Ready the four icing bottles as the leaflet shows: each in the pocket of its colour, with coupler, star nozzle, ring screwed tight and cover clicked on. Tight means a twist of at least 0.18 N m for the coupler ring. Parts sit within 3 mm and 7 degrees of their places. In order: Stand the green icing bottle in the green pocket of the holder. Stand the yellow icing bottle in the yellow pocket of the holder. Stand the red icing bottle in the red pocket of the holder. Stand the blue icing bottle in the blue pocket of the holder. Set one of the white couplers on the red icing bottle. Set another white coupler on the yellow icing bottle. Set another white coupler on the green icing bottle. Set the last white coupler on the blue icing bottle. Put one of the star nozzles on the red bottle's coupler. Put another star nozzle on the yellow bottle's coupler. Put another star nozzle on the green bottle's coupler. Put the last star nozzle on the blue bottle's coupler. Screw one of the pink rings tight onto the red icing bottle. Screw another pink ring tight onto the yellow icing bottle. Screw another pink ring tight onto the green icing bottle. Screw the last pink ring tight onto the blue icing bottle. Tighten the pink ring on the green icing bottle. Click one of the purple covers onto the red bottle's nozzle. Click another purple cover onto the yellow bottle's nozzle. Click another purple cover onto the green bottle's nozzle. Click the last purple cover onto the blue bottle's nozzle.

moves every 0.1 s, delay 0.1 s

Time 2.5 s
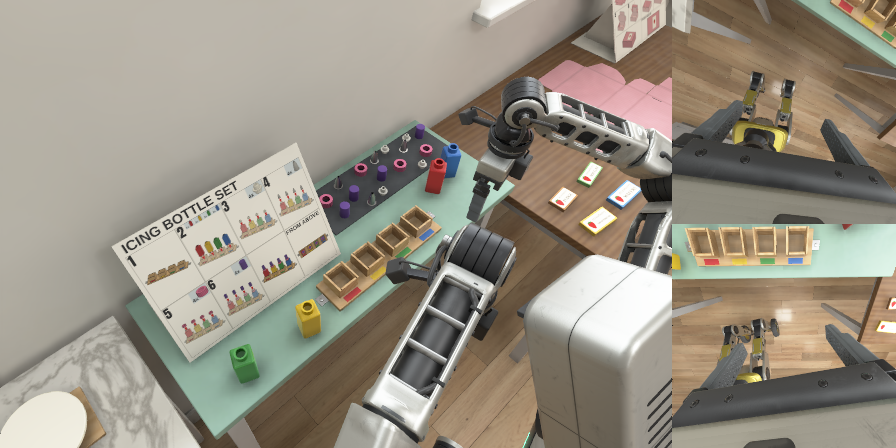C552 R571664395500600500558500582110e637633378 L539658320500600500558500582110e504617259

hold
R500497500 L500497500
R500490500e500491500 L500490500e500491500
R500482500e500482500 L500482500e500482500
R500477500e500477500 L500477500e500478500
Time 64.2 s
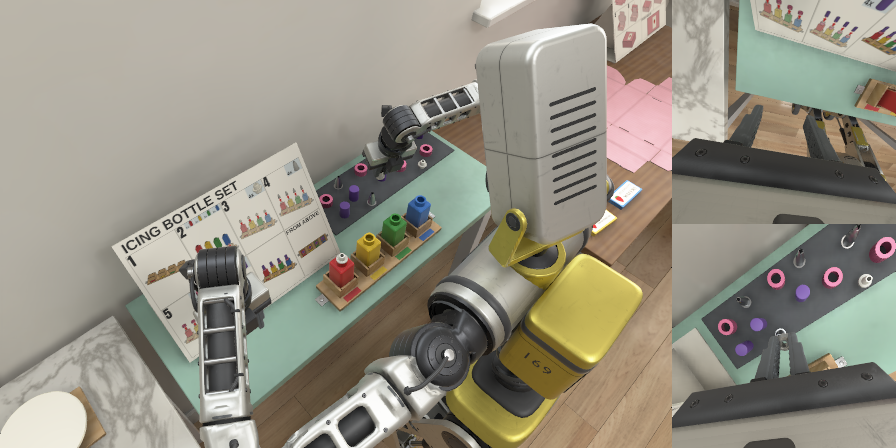C552 R527707451488595529593500537013e600656466 L460691336500600500574500567057e475656269

R491491449
R490491449e463491487
R490491449e462490484
R491491450e462485480
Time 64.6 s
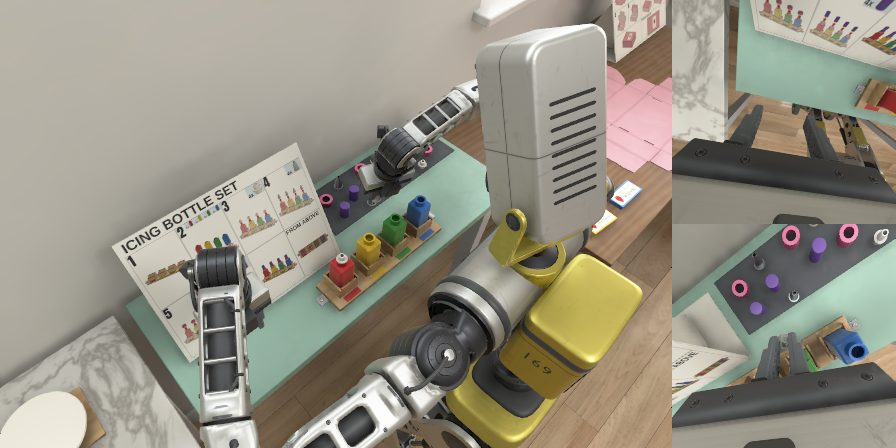C552 R523703428489595529593500537013e585653462 L460691336499600500574500567057e475656269

R492493451e464480477
R492495454e467483476
R493499463e474495481
R495502475e482500486
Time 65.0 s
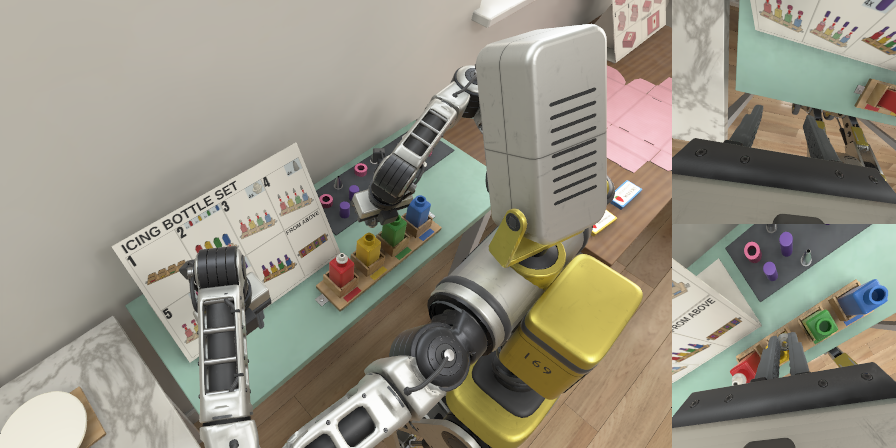C552 R520700408489595529593499538013e569646452 L460691336500600500574500567057e475656269

R498502488
hold
R500500500
hold
R500501500
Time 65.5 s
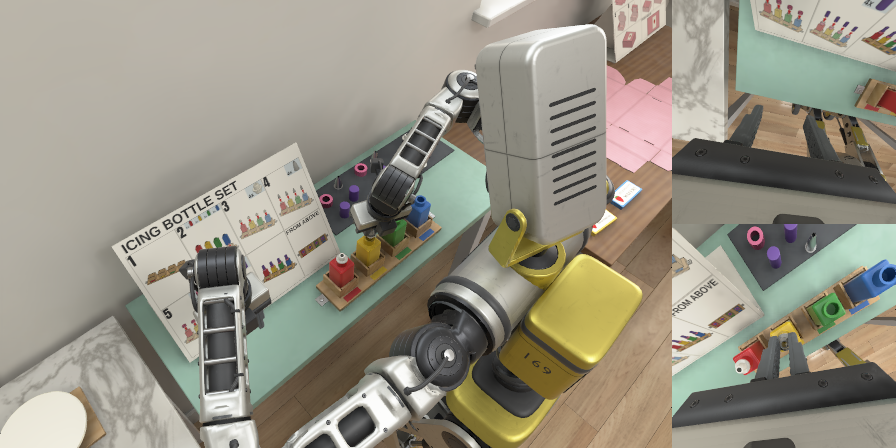C552 R519701403489595529593500537013e564646448 L460690336500600500574500567057e475656269

R499506500
R499511500
R500512500
R500509500
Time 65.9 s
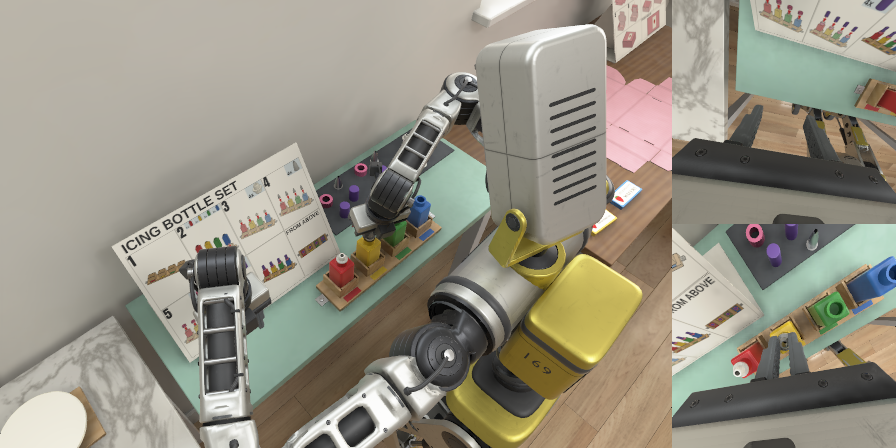C552 R519704403489595529593500537013e564647448 L460691336500600500574500567057e475656269

R500505500
hold
hold
R500500500
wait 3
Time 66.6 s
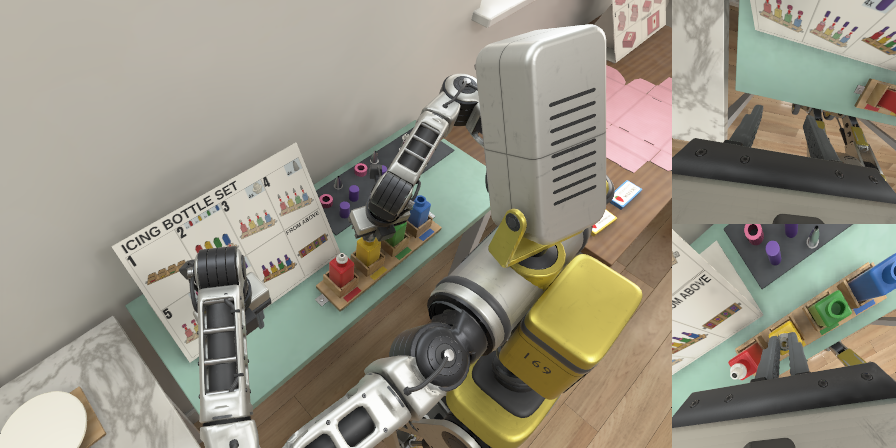C552 R519705403489595529593500538013e564648448 L460691336500600500574500567057e475656269

R500501500500500500515
hold
R500502500
hold
R500497500
